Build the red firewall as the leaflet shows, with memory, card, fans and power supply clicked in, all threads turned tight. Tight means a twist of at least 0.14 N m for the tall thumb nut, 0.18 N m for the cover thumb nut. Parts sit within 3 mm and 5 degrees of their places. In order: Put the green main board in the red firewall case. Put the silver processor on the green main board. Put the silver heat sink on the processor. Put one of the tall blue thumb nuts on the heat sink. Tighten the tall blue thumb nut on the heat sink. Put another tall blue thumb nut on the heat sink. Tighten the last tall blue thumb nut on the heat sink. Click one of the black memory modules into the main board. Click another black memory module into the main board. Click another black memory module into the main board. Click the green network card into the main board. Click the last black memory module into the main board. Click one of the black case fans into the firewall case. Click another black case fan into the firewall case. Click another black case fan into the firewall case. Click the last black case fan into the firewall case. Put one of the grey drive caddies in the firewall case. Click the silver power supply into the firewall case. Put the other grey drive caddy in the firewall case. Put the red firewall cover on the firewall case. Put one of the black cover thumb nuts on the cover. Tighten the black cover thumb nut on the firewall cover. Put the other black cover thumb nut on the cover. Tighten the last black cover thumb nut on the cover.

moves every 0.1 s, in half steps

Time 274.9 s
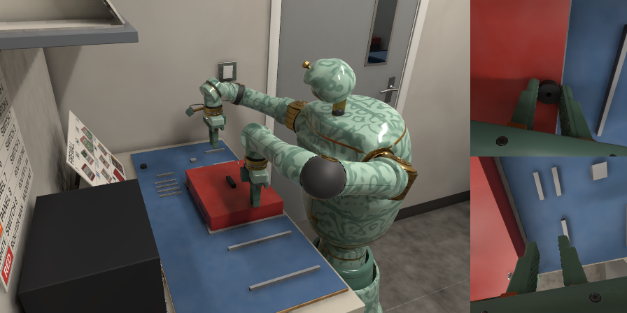C527 R480645551502600500463501593024e501614616 L515655473500600501511501401024e546593408

L502502500500614500500
L502502500500606500500
L500502500500566500500
L500502500500524500500
hold
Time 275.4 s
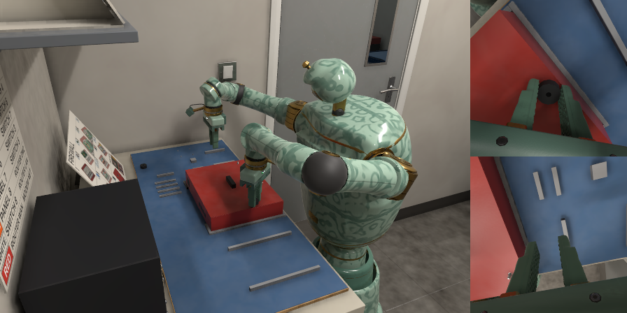C527 R480645551502600499463501593024e501614616 L515655473500600501451501413024e546591409

hold
L502500500500452500510
L502500500500406500508
L502500502500390500500
L500498502500388500500
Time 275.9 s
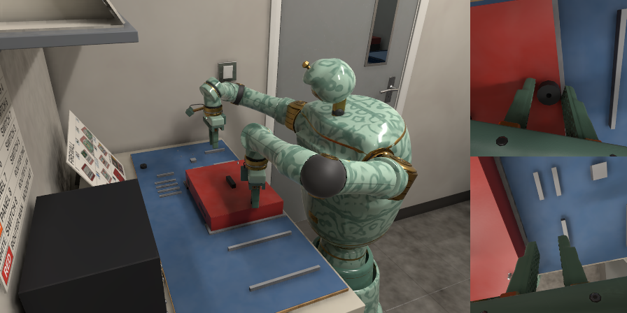C527 R480645551502600500463501593024e501614616 L515655473500600501514501401032e546592408

L500498500500388500500
L502500500500390500500
L502500500500390500500
L500500500500388500500e496520494
L500500500500388500500
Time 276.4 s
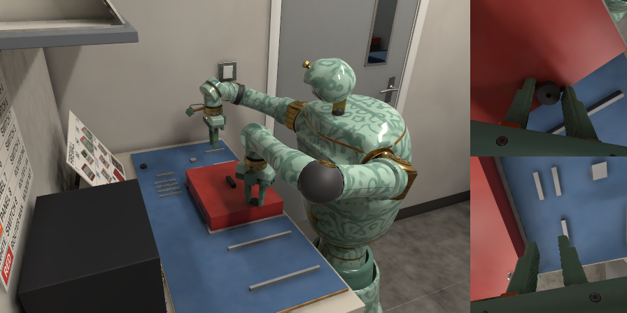C527 R480645551502600499463501593024e501614616 L515655473500600501592500461032e545596408

L500500500500388502500
L502500500500390500500
L502498500500388500500
L500498500500388500500
L500500500500390500500
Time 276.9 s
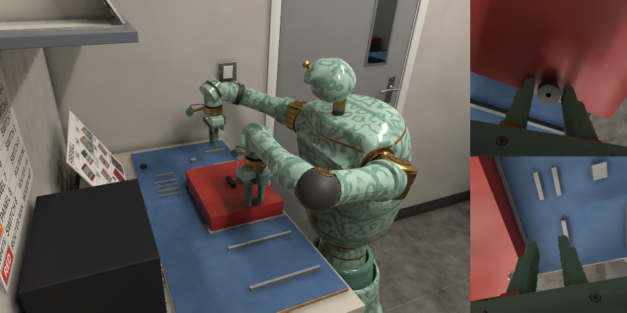C527 R480646551502600499463501593024e501614616 L515655473500600501580500560032e544600407

L500500502500390502500
L502500500500388500500
L502498500500388500500e494528498
L500500500500390500500
L500500500500390500500
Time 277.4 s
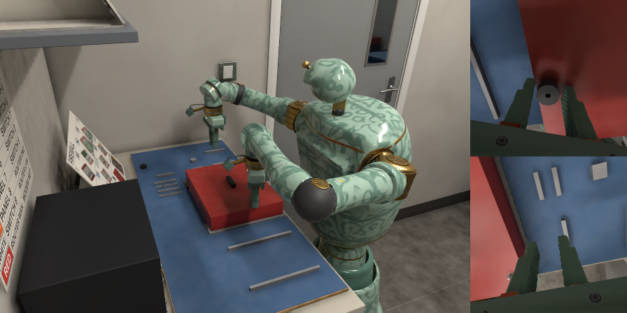C527 R480646551502600500463501593024e501614616 L515655473500600501489499599032e543607407

L502498500500388500500
L502500500500390500500
L500500500500390500500
L500500500500390500500
L502500500500388500500
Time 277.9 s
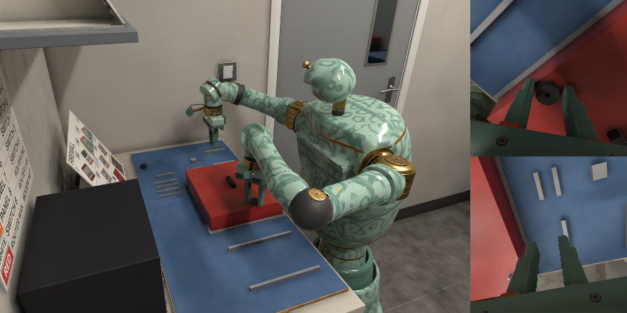C527 R480646551502600499463501593024e501614616 L515655473500600501409500541032e541613407

L502498500500390500500
L502498500500390500500e494534508
L502500500500388500500
L502500500500388500500
L502500500500390500500
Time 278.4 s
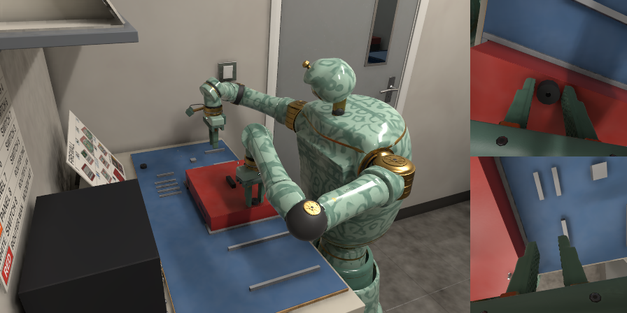C527 R480646551502600499463501593024e501614616 L515655473500600501419500442032e540621408

L502500502500398500500
L502500502500436500500
L500498500500476500500
hold
hold
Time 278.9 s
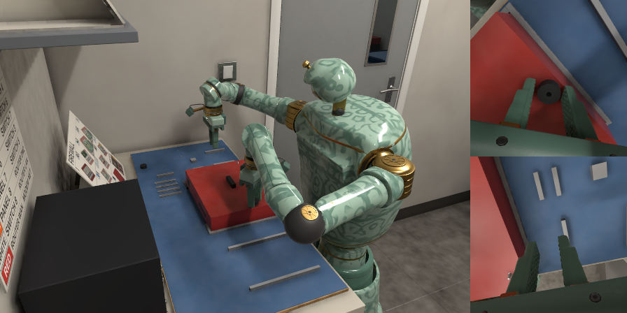C527 R480646551502600499463501593024e501614616 L515655473500600501448500415032e539625410

L502500500500548500467
L502500500500592500500
L502500500500610500500
L502500500500612500500
L500500500498612500500
